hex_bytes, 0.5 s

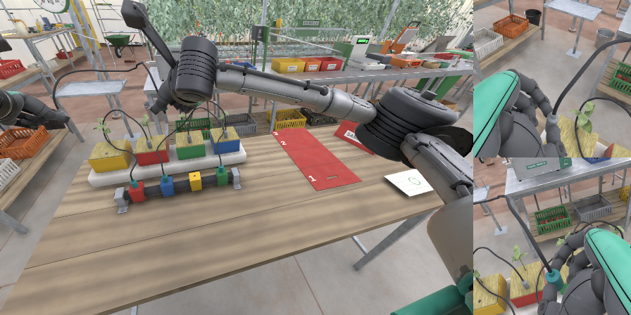R -176 183 401, -71 67 19, 23 -3 97, 5, tips 18 33 107, 19 60 108, 6 46 62, -10 44 56, -22 42 51. L -441 232 426, 31 74 59, 88 0 -47, 3, tips 17 -34 106, 18 -58 108, 7 -45 63, -11 -43 56, -22 -42 51. Base. Head -16 35. Camera 1351, 2 64 77, 100 -3 0

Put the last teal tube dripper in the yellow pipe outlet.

7FF8047FC800800800FFF8008008008008008008008008008008008008008008008048067FF800800800FFF8008008008008008008008008008008008008008008007F47E6801800800
